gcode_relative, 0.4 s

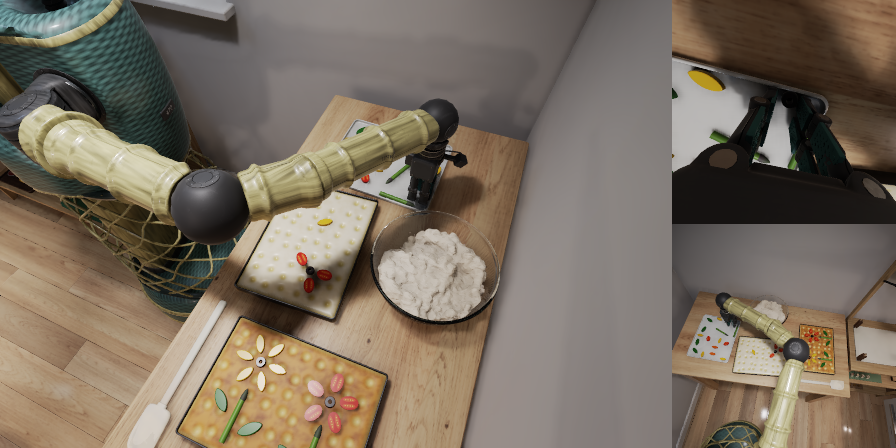R 882 -53 22, 0 0 -100, -26 -97 0, 27. Camera 836 -698 802, -15 54 -83, 98 22 -4

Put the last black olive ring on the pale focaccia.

G91 G1 X-0.1 Y-0.2 Z-0.4 A0.0 B0.1 C0.1 S14.6
